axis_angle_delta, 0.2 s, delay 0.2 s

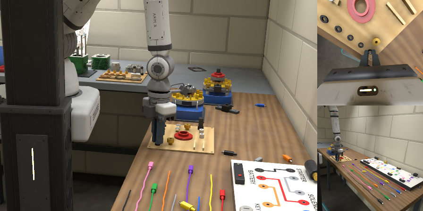R -18 -323 19, 0 0 -100, -81 -59 0, 11. Base. Camera -1195 -299 473, 96 -2 -28, -1 -100 4

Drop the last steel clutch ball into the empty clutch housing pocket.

position: 1.8 -0.7 3.4; gripper: 0.9
base: 0.0 0.0 0.0
